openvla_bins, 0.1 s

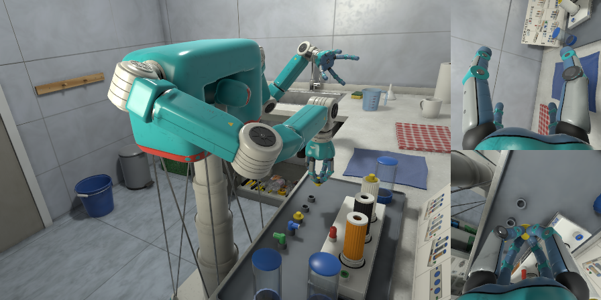R 282 84 894, 8 91 40, 66 25 -71, 8, tips 0 -11 122, 10 0 123, 0 11 123, -12 0 123. L 448 -318 1143, 41 54 -73, -84 54 -6, 126, tips 0 73 123, 73 0 123, 0 -73 123, -73 0 123. Base. Camera 566, -7 -91 -40

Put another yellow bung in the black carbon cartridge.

132 124 110 128 128 128 0 128 128 128 128 128 128 128 128 128 128 128 128 128 128 128 128 128 128 255 128 128 128 128 128 128 128 128 128 128 128 128 128 128 128
